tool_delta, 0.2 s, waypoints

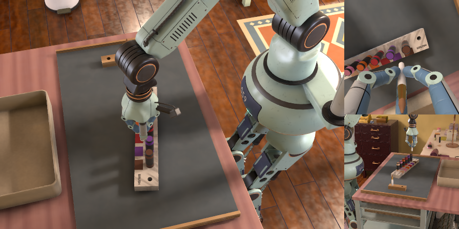R -64 891 633, 0 100 0, -77 1 -64, 7, tips 0 -11 146, 9 5 147, -11 6 146. Base. Camera 1073, 1 79 61, 100 -2 0

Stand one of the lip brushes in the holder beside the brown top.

R541516519499501501493t500510495i487493493m513492493
